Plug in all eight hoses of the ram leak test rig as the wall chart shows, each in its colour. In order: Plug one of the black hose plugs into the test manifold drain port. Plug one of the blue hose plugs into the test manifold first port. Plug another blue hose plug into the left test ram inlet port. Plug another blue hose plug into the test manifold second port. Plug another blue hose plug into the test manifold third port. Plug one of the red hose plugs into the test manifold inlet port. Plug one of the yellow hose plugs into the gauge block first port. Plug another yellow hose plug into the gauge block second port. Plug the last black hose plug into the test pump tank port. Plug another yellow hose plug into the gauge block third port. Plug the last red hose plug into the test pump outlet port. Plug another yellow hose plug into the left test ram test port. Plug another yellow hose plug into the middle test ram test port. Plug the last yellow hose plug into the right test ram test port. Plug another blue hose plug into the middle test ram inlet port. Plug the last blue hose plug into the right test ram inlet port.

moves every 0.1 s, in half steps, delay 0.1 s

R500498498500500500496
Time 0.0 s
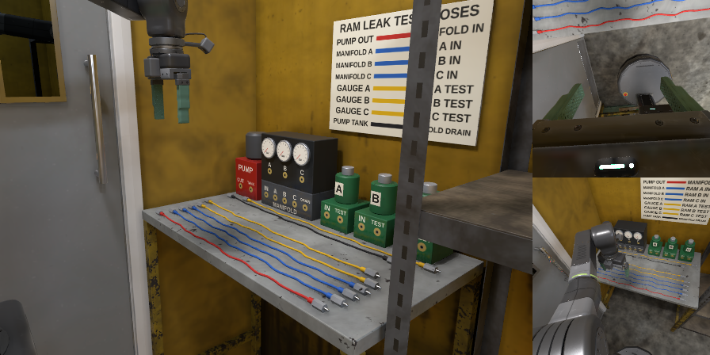C513 R451516457500600500562500421110e407432380

R505500493502500498500
R514500484503502496485
R530502466505506493500
R546502450509508489486
R559502436512510484500
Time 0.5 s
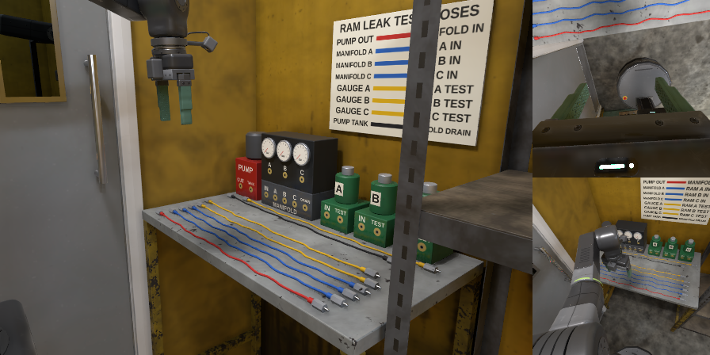C513 R455517453504600503559500420085e407431377

R568504429512512482487
R572506427512514480500
R571506425512514480486
R571504425512514480500
R573504425511512478486
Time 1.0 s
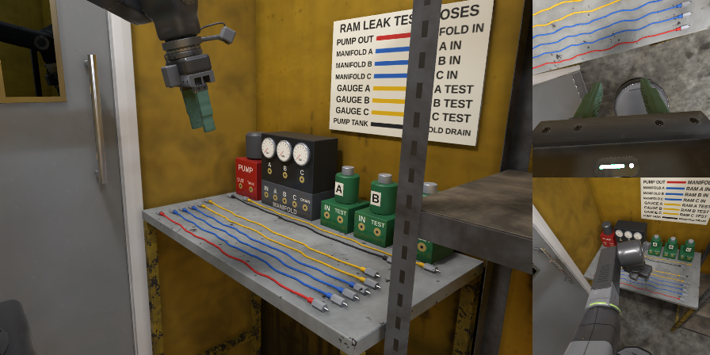C513 R475518431523597513549500413054e403429361

R574506426511512478500
R572506427509514479489
R570504429507514479500
R565504436508512481496
R550504450506510485500
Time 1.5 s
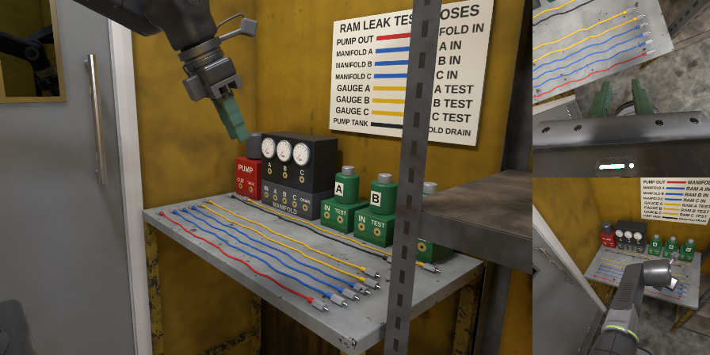C513 R492520414540590518540500408025e401428356

R534502466503506490500
R518500482501504492500
hold
hold
hold
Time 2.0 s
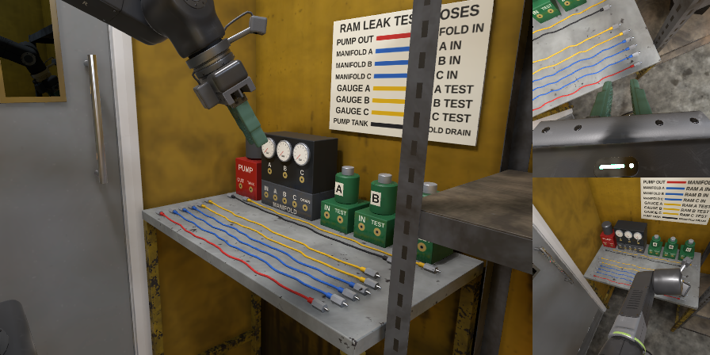C513 R499520407547586518535500407025e400428355

hold
R500504498
R500514498e500514500
R500528500e500530500
R500540500e500540500
R500550500e502542504
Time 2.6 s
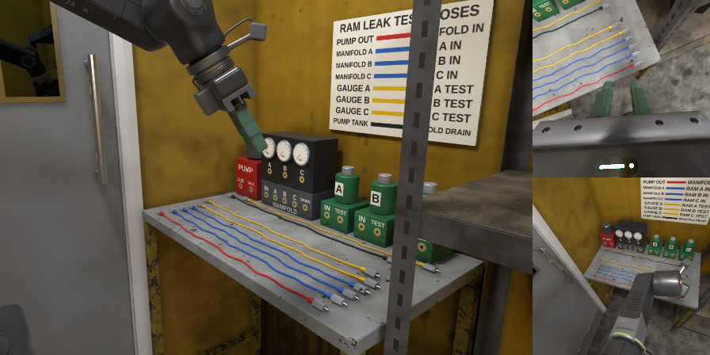C513 R499524407547586518535500406025e400431355

R498550500e502542502
R498544500e500542500
R500542500e500542500
R500542500e500542500
R500540500e500542500
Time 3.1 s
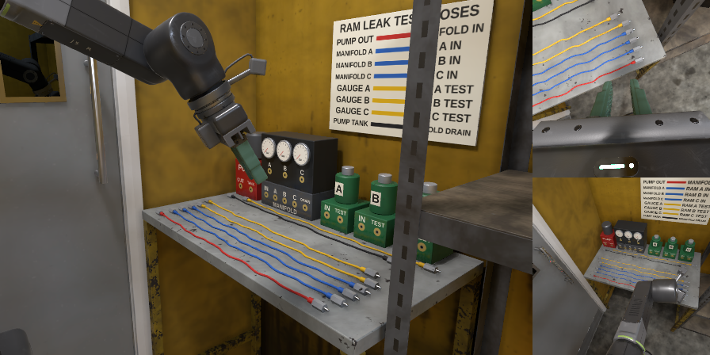C513 R499538407547586518535500406025e401445356

R498538498e498542498
R500540498e500542498
R500542500e500542500
R500542500e500542500
R498538500e498542498
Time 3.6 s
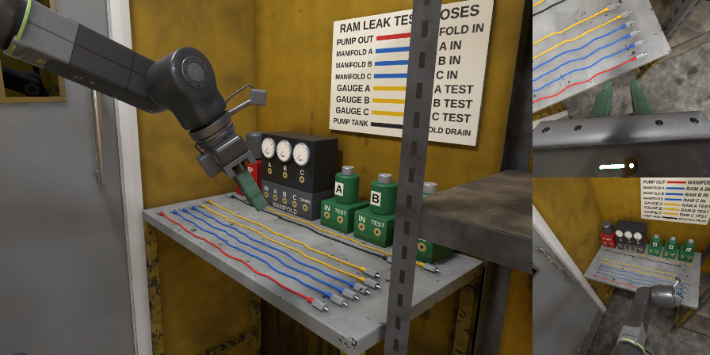C513 R499548407547586518535500406025e401454356

R498530500e495542495
R500516500e496528497
hold
hold
hold
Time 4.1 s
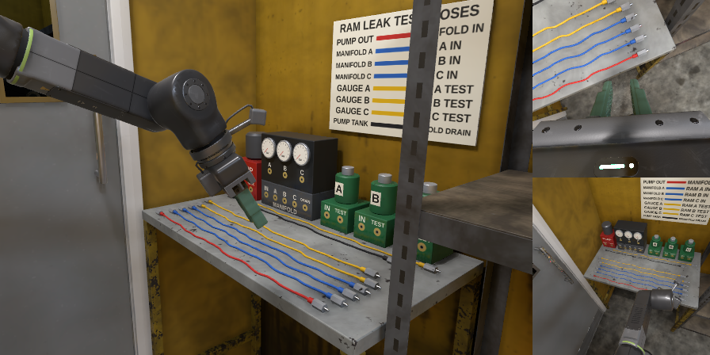C513 R499554407547586518535500407025e400462355

hold
hold
B503502500
B512509500
B523518500
R501502506 B533526500
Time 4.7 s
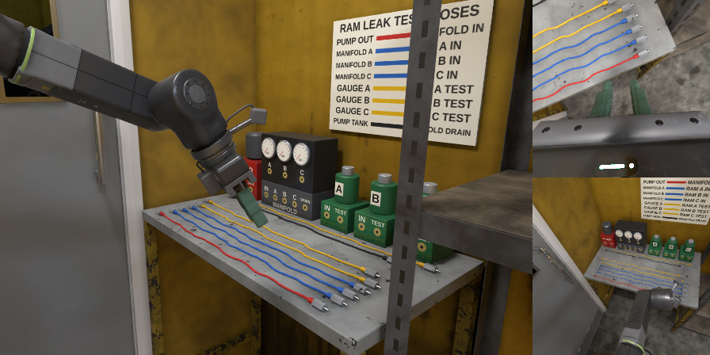C513 R499554409547586518535500406025e401462358

B541532500
B547536500
B549537500
B547536500
B543533500
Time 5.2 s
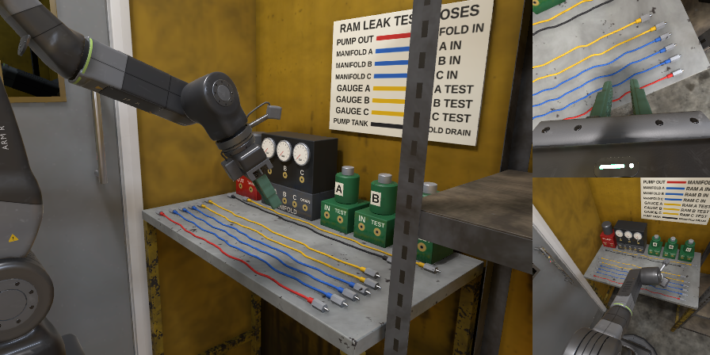C513 R506554437547586518535500406025e408462384

B536528500
B527521500
B516512500
hold
hold
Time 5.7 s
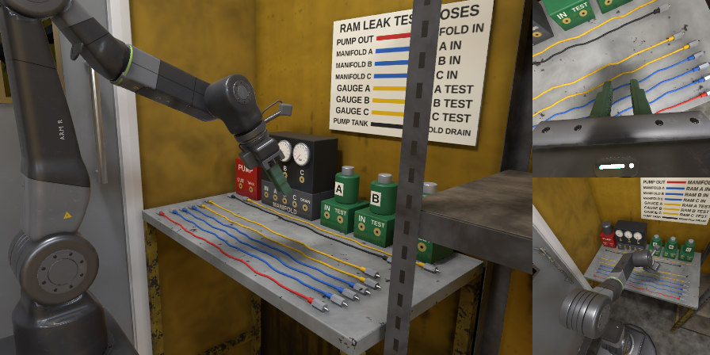C513 R512554458547586517535499406025e413462406

hold
hold
hold
hold
R508504499500504500500
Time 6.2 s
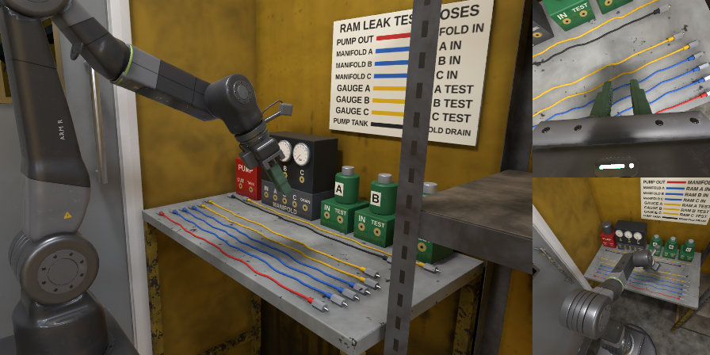C513 R511554458547586518535500406025e413462405

R518510498500510500500
R536518496500520500500
R550522494500528498500
R562530492500534498500
R566534492500538498500
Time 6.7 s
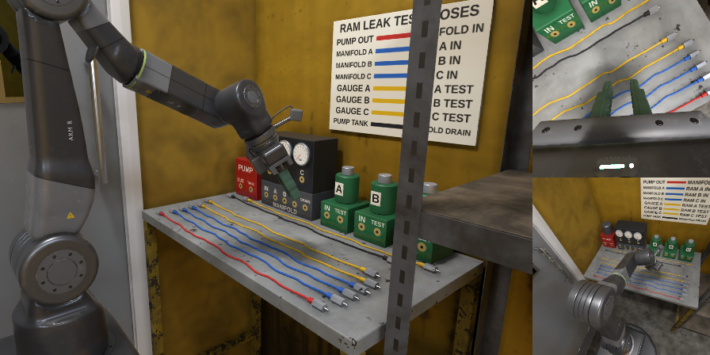C513 R519557457549586511522500403025e420463411

R568534494502540498500
R567532492502538498500
R569532491500538498500
R569534491500538498500
R567534492500538498500
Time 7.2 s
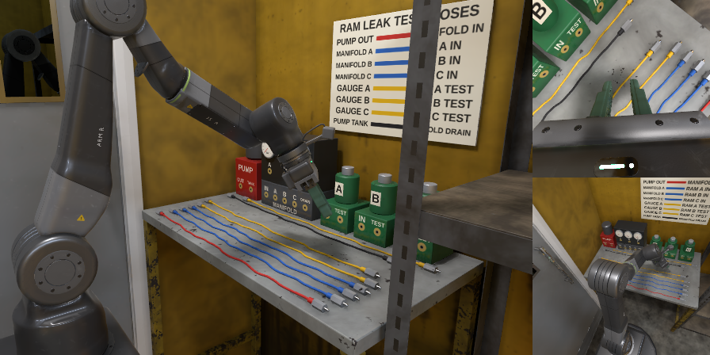C513 R539568454551586491483500401025e442469426

R566532492500538498500
R564530492500540498500
R560530493500540498500
R556526493500538498500
R550522494500538498500
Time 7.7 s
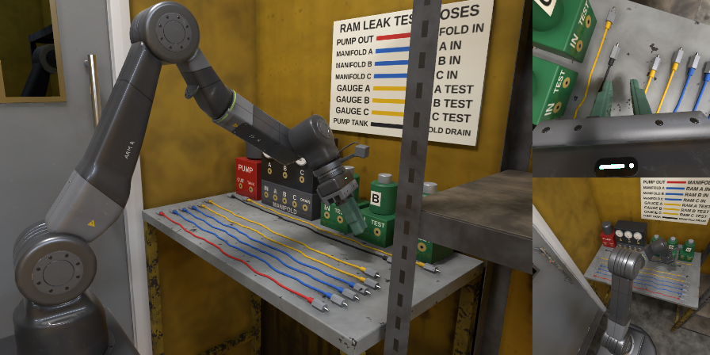C513 R555576452546585475452500412025e457477435

R544520495500536498500
R538518495500530498500
R526512495500522498500
R516506496500514498500
R506502499
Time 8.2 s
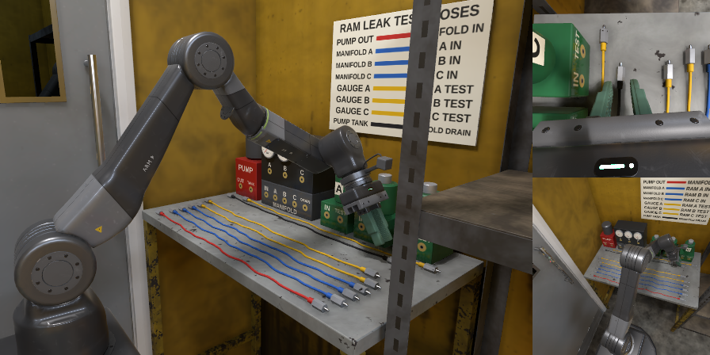C513 R566581451537585462428500430025e470488441

R500500500500502500500
hold
hold
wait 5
R501504496
R505514491
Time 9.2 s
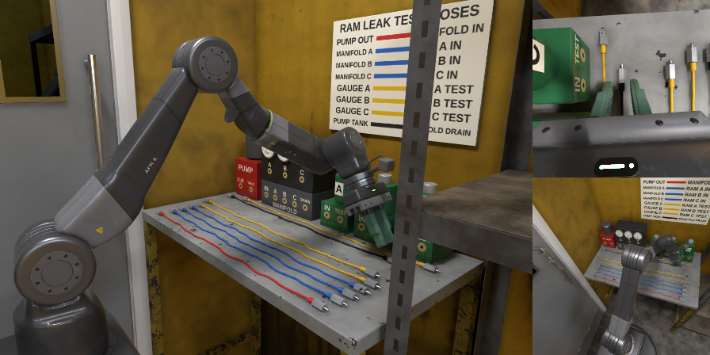C513 R567582451536585461426500433025e471489442

R508528487
R512534484498500500500
R510526485
R507516489
R501506496
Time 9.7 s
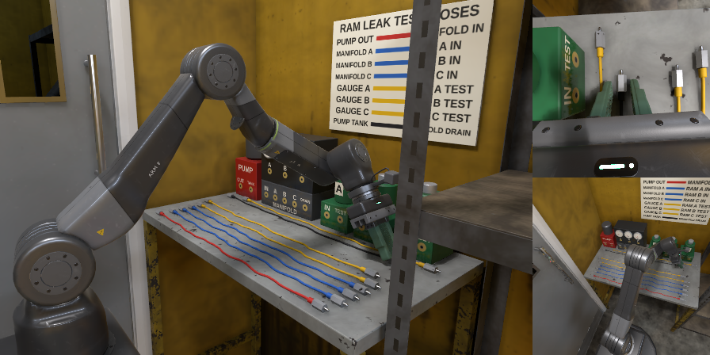C513 R570589448536585460426499433025e475492442

hold
hold
R498498500500500500475
hold
hold
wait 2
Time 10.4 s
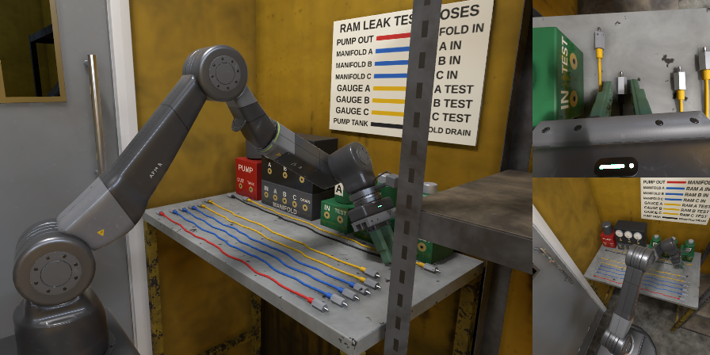C513 R570590447536585460426499433025e476492442

hold
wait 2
R496490499
R492480497502496500500
R479460496502488500500
R465440496500482500500
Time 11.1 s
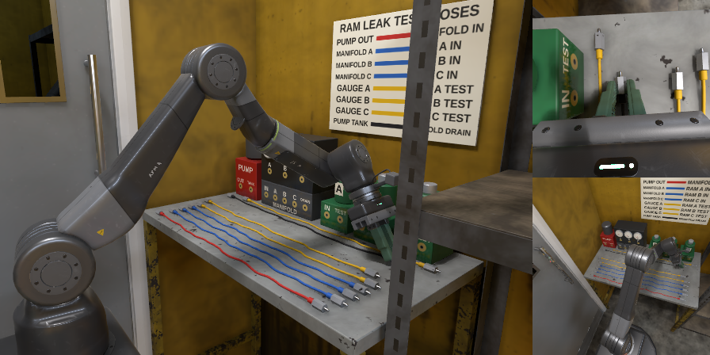C513 R569588447536585461427500432015e475491441

R452422500500474500500
R442416501500466500500
R434416508500462500500
R430424517500462500500
R424436536500462500500
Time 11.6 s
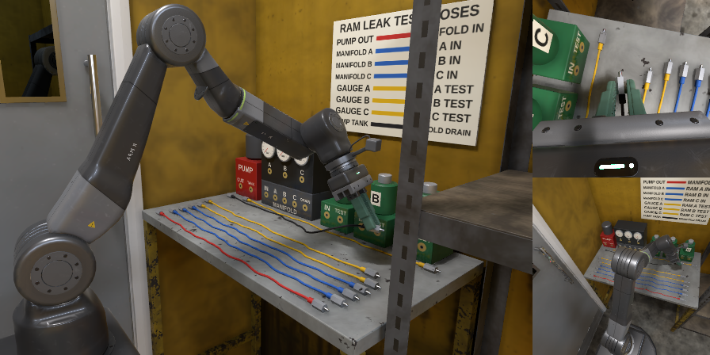C513 R555567448546585474451500413015e451473430

R421448550500460500500
R419458560498460500500
R417468567500462502500
R425484576500462502500
R435500580500460502500
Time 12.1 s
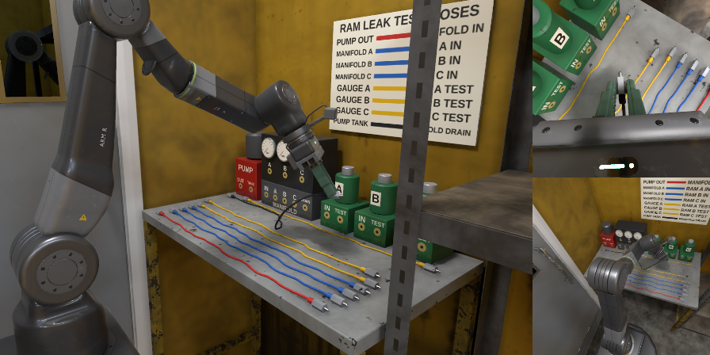C513 R534555464553585492485500401015e432466424

R448520589500460500500
R457536594502460500500
R462546597502460502500
R464548597500460502500
R465548595500460500500
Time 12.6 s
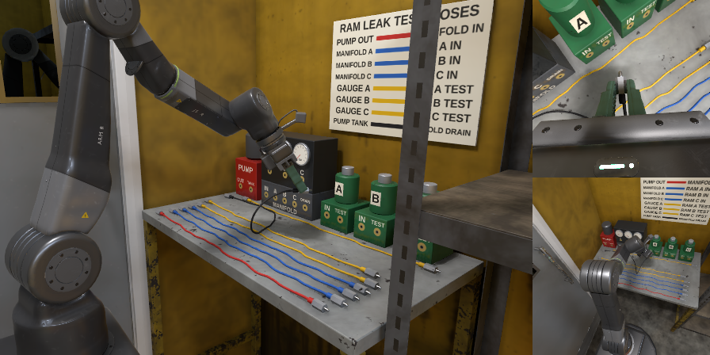C513 R521563488552585511522499402015e432467431

R469550590502460500500
R481554579502460502500
R498554565502462502500
R514552547502468500500
R520546530500474500500
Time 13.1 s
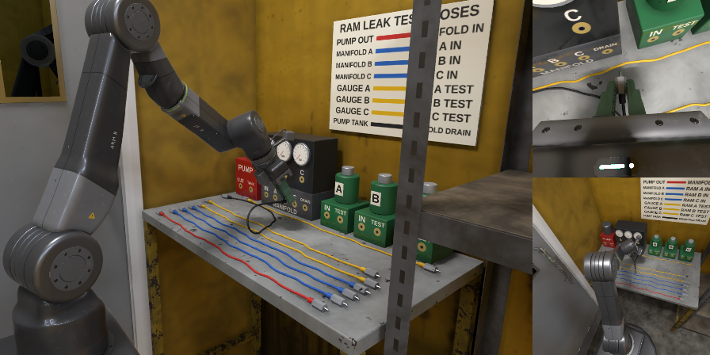C513 R517575508545585527552500415015e437472440

R518530518500482500500
R513516508
R504504503502496500500
hold
R500498498500500500500
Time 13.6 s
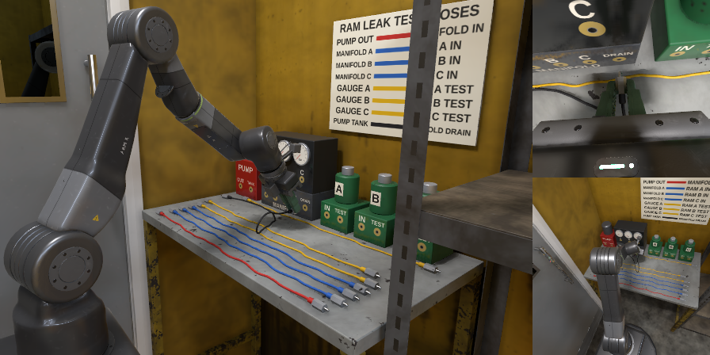C513 R521583513541585534564500423015e442476446

hold
hold
R506500503
R513502510
R518500514
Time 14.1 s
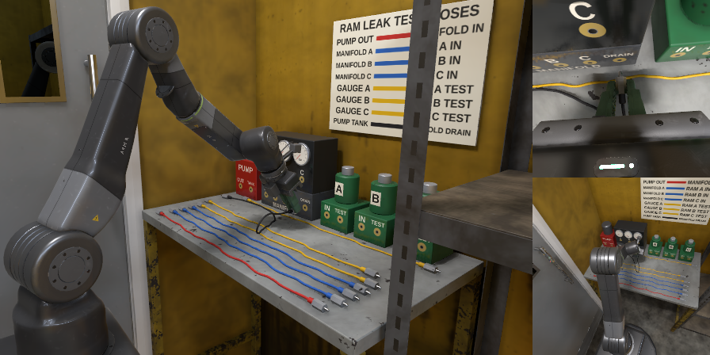C513 R522583514541585534564500423015e444476447

R518498512
R515498510
R516498512
R518498514
R520498516
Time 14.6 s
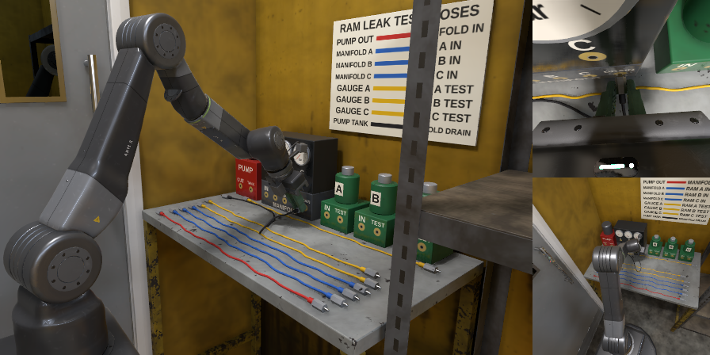C513 R525583517540586533564500423015e446479450

hold
R513498510
hold
hold
R504498501
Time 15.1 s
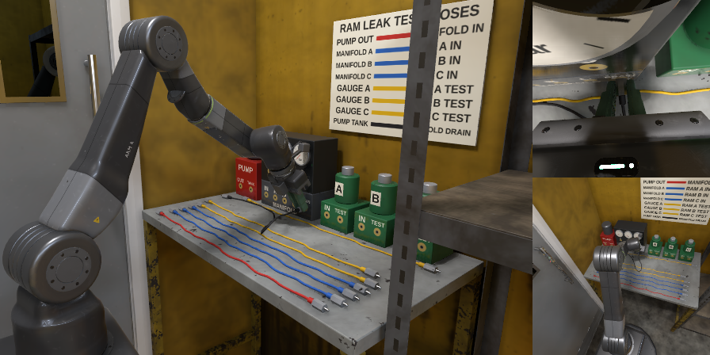C513 R526583518539586533564500423015e446479450

R498498496
R495498495
hold
hold
R500498498500502500514
R500498498500502500510
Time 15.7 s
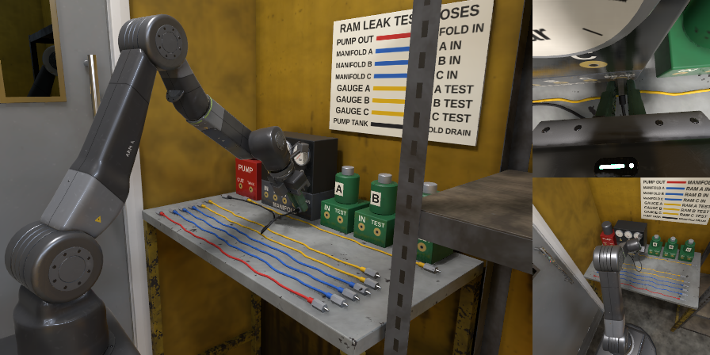C513 R526583518541585534564500423015e446478449

R502498500500500500500
hold
hold
hold
hold
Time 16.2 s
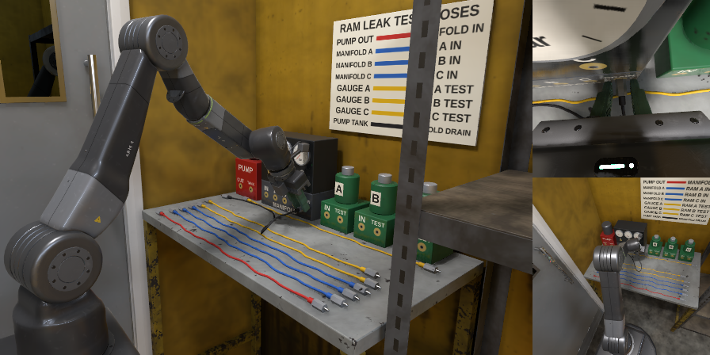C513 R526583518541585534564500423025e446479450

hold
R495492495
R491484493500498500500
R482472488500490500500
R474464485500482500500
R462466487500474500500
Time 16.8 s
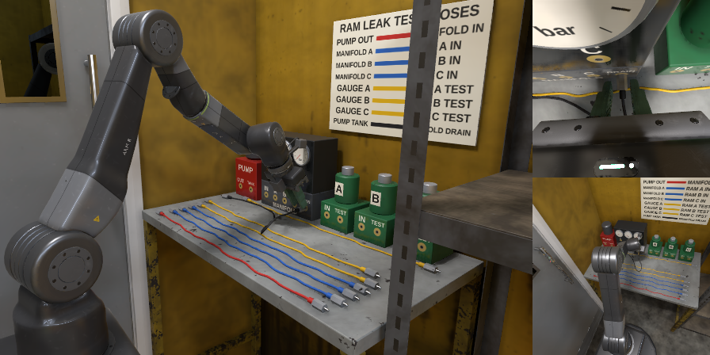C513 R523578516539585536569500428025e443475445

R449474496500466500500
R434486508500462500500
R426496517500460500500
R420500522500460500500
R418502522500460500497
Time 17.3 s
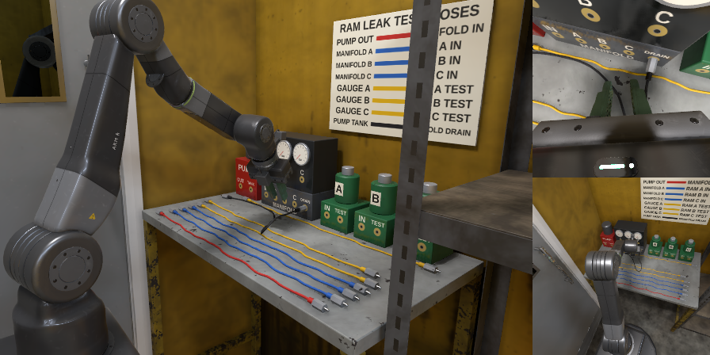C513 R508575518526585546588499452025e437472440

R420502522500460502497
R420504524498460502497
R420504524498460500500
R418502522500460500500
R420502522502460502500
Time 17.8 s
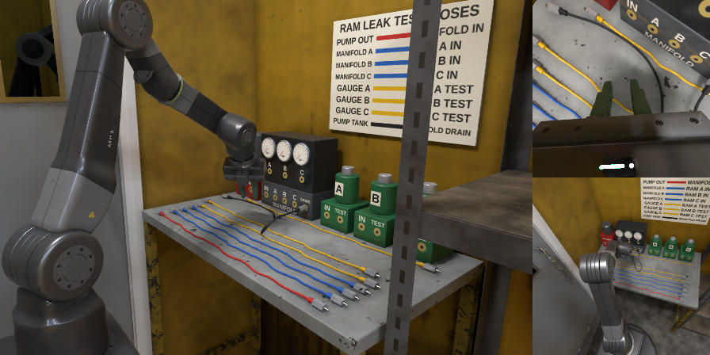C513 R484576526506585552600499490022e431470439

R420502522500460502500
R422504524500460500500
R422504524500460500500
R424506521500460502500
R428508519500460502500
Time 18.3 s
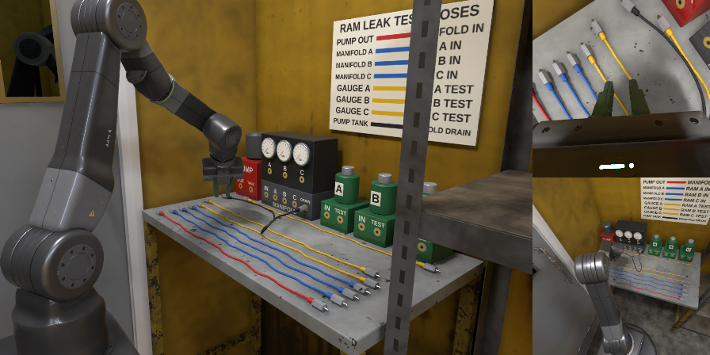C513 R465577532488585551597499524022e429470441

R436510518500460502500
R442512517500462500500
R449514514500464500500
R457512511500468500500
R468510506500476502500
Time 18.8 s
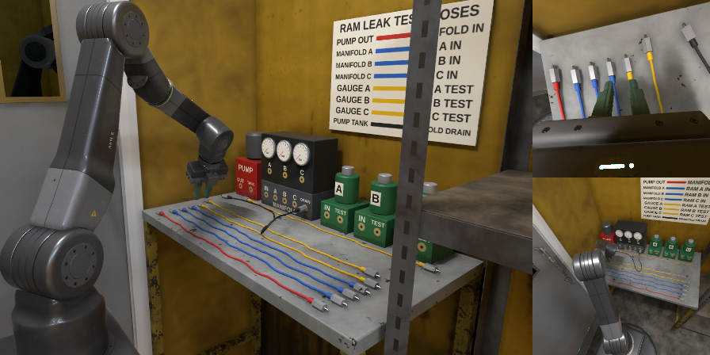C513 R449581537470585543581500558022e428473449

R480504502500486502500
R492502501500494500500
hold
R500498498
hold
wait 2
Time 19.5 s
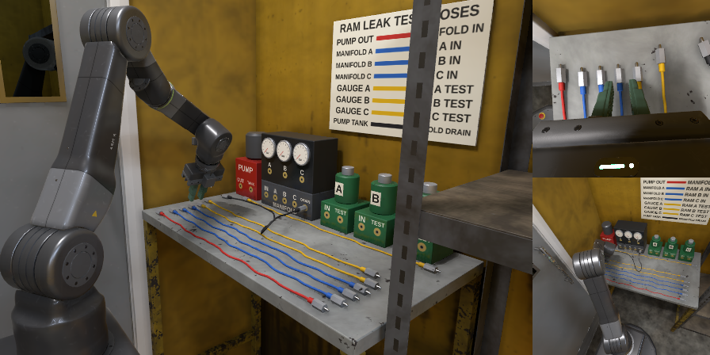C513 R446582538467585541578500563022e428474450

R500498496
R501498496
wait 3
R494506501
R490516503
R485526510502498500500
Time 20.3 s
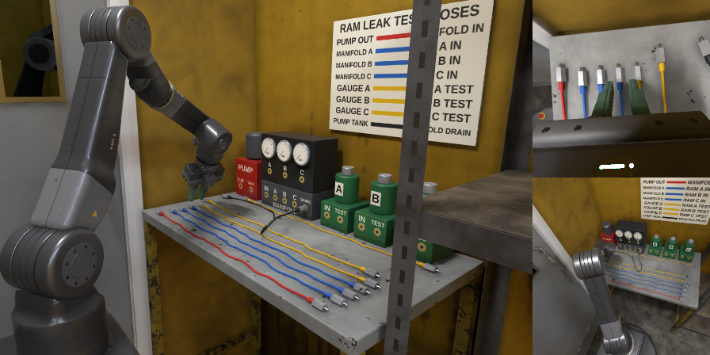C513 R446583538467585541578500563022e428474451

R483532512
R485528510
R491516507
R496506502
hold
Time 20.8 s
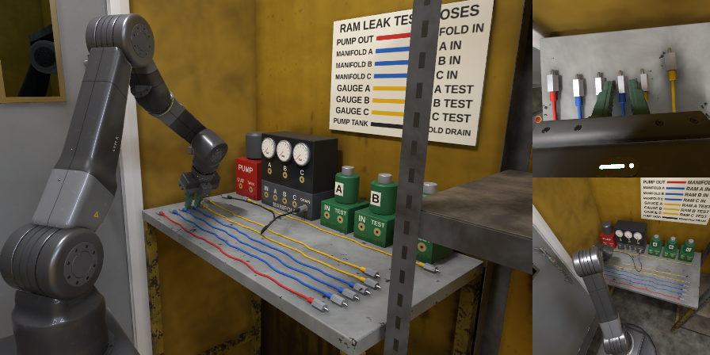C513 R442590541467585541577499564022e428477456

hold
R500498498500500500478
hold
hold
hold
hold
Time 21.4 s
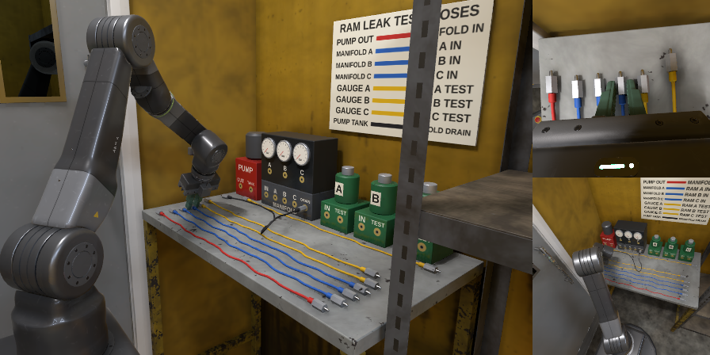C513 R442590541467585541577499564015e428477456

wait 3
R502492498500502500500
R504484498500504500500
R509472495500510500500
R517466494500516500500
R527460493500524500500
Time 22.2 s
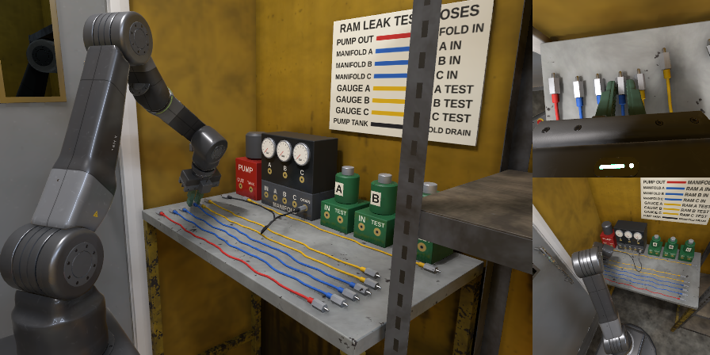C513 R444586541469585543580500559015e428476454

R535460494500532500500
R539462493502536498500
R543466493500538500500
R547470492500538500500
R549476492500536500500
